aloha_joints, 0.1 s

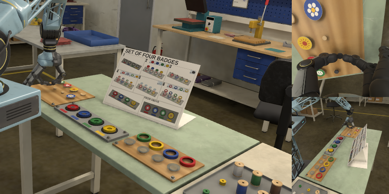R joints -13 62 30 79 -36 48 -94, 745 402 38, 0 0 -100, -84 54 0, 12, tips 0 -20 158, 30 116 164, 0 16 160, -30 117 164. Torso joints 606. Camera -482 -787 615, 83 43 -34, 49 -87 9
[-0.219, 1.075, 0.520, 1.381, -0.622, 0.844, -1.645, 0.08, 0.000, -0.020, 0.158, 0.030, 0.116, 0.164, 0.000, 0.016, 0.160, -0.030, 0.117, 0.164, 0.606]

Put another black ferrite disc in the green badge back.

[-0.159, 1.008, 0.503, 1.529, -0.625, 0.769, -1.614, 0.06, 0.000, -0.018, 0.157, 0.030, 0.116, 0.164, 0.000, 0.014, 0.159, -0.030, 0.120, 0.161, 0.606]
